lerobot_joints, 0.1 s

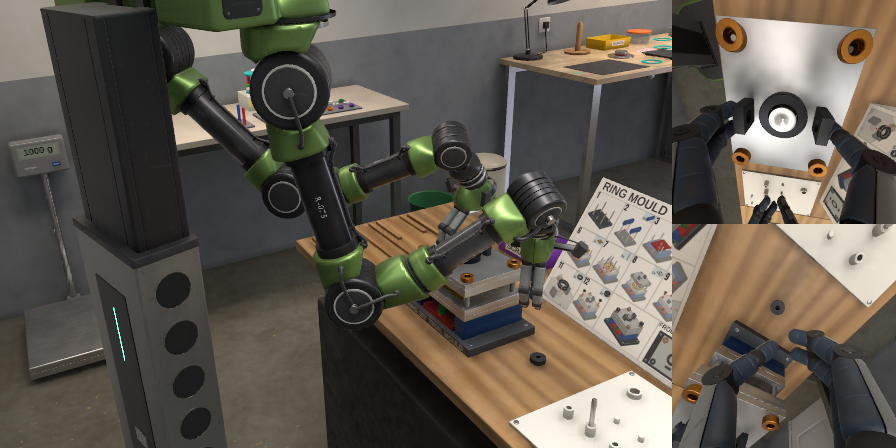R joints 42 7 118 38 -103 129, 433 -452 973, 0 0 -100, -91 -42 0, 12, tips 0 -15 144, 12 14 146, -12 14 146. L joints -53 37 76 -20 -85 -146, 487 -259 994, -9 3 -100, 96 -26 -9, 90, tips 0 50 145, 12 -57 147, -12 -57 147. Torso joints 661. Base. Camera -516 -1028 1611, 59 70 -41, 75 -66 -5
{"right_j1.pos": 42.3, "right_j2.pos": 6.6, "right_j3.pos": 118.1, "right_j4.pos": 37.7, "right_j5.pos": -103.0, "right_j6.pos": 128.8, "right_grip.pos": 9, "right_thumb_x.pos": 0.0, "right_thumb_y.pos": -14.8, "right_thumb_z.pos": 144.3, "right_index_x.pos": 11.5, "right_index_y.pos": 13.5, "right_index_z.pos": 146.0, "right_middle_x.pos": -11.5, "right_middle_y.pos": 14.2, "right_middle_z.pos": 145.9, "left_j1.pos": -52.6, "left_j2.pos": 36.7, "left_j3.pos": 76.4, "left_j4.pos": -20.4, "left_j5.pos": -84.5, "left_j6.pos": -146.0, "left_grip.pos": 72, "left_thumb_x.pos": 0.0, "left_thumb_y.pos": 50.3, "left_thumb_z.pos": 144.8, "left_index_x.pos": 11.5, "left_index_y.pos": -57.1, "left_index_z.pos": 146.6, "left_middle_x.pos": -11.5, "left_middle_y.pos": -57.1, "left_middle_z.pos": 146.8, "t1.pos": 660.8, "forward.pos": 0.0, "left.pos": 0.0, "turn_left.pos": 0.0}

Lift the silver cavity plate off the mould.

{"right_j1.pos": 42.3, "right_j2.pos": 6.5, "right_j3.pos": 118.2, "right_j4.pos": 37.7, "right_j5.pos": -102.9, "right_j6.pos": 128.7, "right_grip.pos": 2, "right_thumb_x.pos": 0.0, "right_thumb_y.pos": -13.8, "right_thumb_z.pos": 144.3, "right_index_x.pos": 11.5, "right_index_y.pos": 12.5, "right_index_z.pos": 146.0, "right_middle_x.pos": -11.5, "right_middle_y.pos": 13.2, "right_middle_z.pos": 145.9, "left_j1.pos": -52.6, "left_j2.pos": 38.6, "left_j3.pos": 78.6, "left_j4.pos": -20.2, "left_j5.pos": -88.2, "left_j6.pos": -147.4, "left_grip.pos": 60, "left_thumb_x.pos": 0.0, "left_thumb_y.pos": 3.2, "left_thumb_z.pos": 133.1, "left_index_x.pos": 11.5, "left_index_y.pos": -14.0, "left_index_z.pos": 141.6, "left_middle_x.pos": -11.5, "left_middle_y.pos": -14.0, "left_middle_z.pos": 141.7, "t1.pos": 661.5, "forward.pos": 0.1, "left.pos": 0.0, "turn_left.pos": 0.0}
